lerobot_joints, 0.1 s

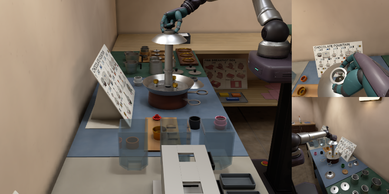R joints 85 58 98 113 -59 29 62, 545 -11 361, 20 68 -70, 96 -28 0, 29, tips 14 16 124, 14 75 125, 6 45 63, -10 43 56, -22 42 51. Torso joints 689. Base. Camera 675 1438 642, -1 -92 -39, -100 2 -1
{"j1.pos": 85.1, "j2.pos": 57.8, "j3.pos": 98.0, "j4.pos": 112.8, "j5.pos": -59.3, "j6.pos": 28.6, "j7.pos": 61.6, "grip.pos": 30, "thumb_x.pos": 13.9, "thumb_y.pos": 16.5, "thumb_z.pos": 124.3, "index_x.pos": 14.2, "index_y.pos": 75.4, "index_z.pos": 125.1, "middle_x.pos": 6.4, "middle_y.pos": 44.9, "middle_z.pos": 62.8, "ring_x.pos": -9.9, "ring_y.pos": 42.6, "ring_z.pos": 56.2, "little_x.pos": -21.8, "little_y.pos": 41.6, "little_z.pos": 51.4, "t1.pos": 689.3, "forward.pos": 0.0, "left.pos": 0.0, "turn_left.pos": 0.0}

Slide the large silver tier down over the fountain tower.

{"j1.pos": 84.6, "j2.pos": 58.0, "j3.pos": 94.8, "j4.pos": 114.2, "j5.pos": -61.5, "j6.pos": 25.5, "j7.pos": 62.5, "grip.pos": 14, "thumb_x.pos": 16.2, "thumb_y.pos": 43.4, "thumb_z.pos": 118.3, "index_x.pos": 18.0, "index_y.pos": 49.5, "index_z.pos": 118.2, "middle_x.pos": 6.4, "middle_y.pos": 45.0, "middle_z.pos": 62.7, "ring_x.pos": -10.1, "ring_y.pos": 42.0, "ring_z.pos": 55.7, "little_x.pos": -21.2, "little_y.pos": 41.1, "little_z.pos": 51.7, "t1.pos": 689.6, "forward.pos": 0.0, "left.pos": 0.0, "turn_left.pos": 0.0}
